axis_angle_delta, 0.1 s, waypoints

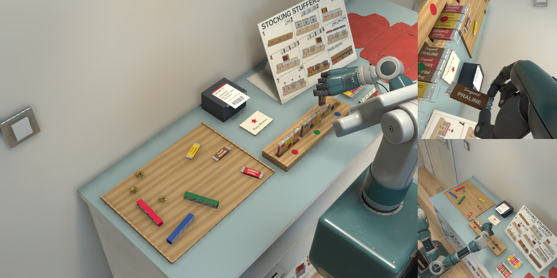R 457 -468 169, 76 -17 -63, 27 96 7, 9, tips 18 30 106, 18 64 108, 7 44 64, -10 42 57, -21 41 52. Base. Camera -89 588 1149, 48 -49 -73, -72 -69 -2

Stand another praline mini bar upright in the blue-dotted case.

position: -0.3 -5.4 0.0; rotation: -0.36 -0.70 0.62 17.1; gripper: 0.0; thumb: -0.1 0.2 -0.2; index: 0.1 -0.6 -0.2; middle: 0.0 0.0 -0.1; ring: -0.1 0.0 0.0; little: 0.0 0.1 -0.1
base: 0.0 -0.1 0.0
